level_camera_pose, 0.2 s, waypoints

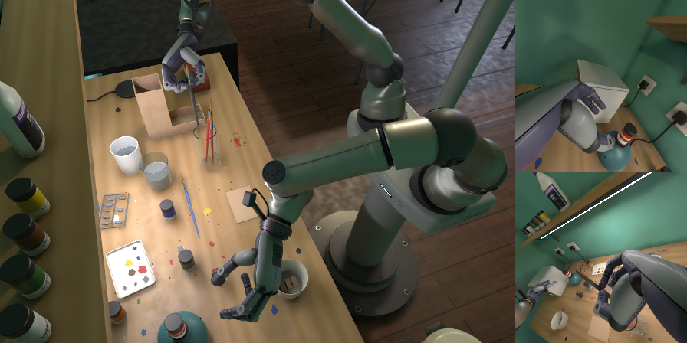R -159 594 719, 47 45 -76, -88 24 -41, 0, tips 17 40 113, 24 58 114, 6 33 88, -11 28 78. L -64 710 254, -77 57 -29, -36 0 93, 52, tips 16 -17 137, 26 -85 137, 6 -86 138, -11 -31 88. Camera 1690, 0 79 62, 100 0 0
R460649430547545424412524459000t500500500i500500500m500500500r500500500 L484677314423557471464500593052t500500500i500500500m500500500r500500500

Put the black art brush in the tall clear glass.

R459657429550543425413529459000t501502499i500498499 Li500501500r500501499
